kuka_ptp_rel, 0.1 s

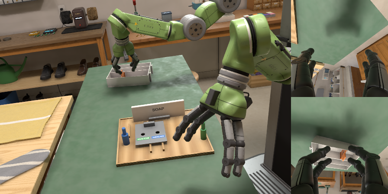R joints 9 24 21 66 103 141 115, 577 -364 108, -5 -36 -93, 99 -11 -1, 45, tips 18 -30 147, 18 30 147, -18 30 147, -18 -30 146. L joints 22 9 27 91 143 120 42, 594 383 168, 48 12 -87, -24 97 0, 126, tips 18 74 147, 18 -74 146, -18 -74 146, -18 74 147. Torso joints 756. Base. Camera 817 782 551, -23 -86 -46, -94 33 -13

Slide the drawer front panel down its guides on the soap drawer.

R: PTP_REL {A1 -2.47, A2 -3.42, A3 2.16, A4 3.05, A5 0.44, A6 0.87, A7 -4.23}
R: GRIP(45.3)
